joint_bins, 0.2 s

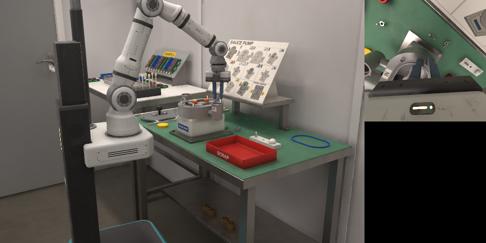R joints 3 15 112 0 53 -51, 520 -22 169, 0 0 -100, 75 -67 0, 19. Torso joints 420. Base. Camera -307 -1525 529, 38 89 -27, 92 -40 -2

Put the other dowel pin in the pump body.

128 125 125 128 135 128 57 128 128 128 128
